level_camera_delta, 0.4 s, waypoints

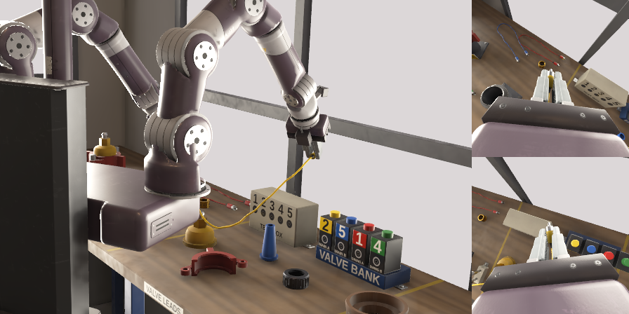R 208 362 1641, 27 76 59, 91 0 -42, 13. L -135 357 1811, 34 57 75, 91 1 -42, 13. Base. Camera 631, 1 23 97, 100 -3 0

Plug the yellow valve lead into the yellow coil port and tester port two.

R500477499500500500487 L500477499500500500487 B500500500
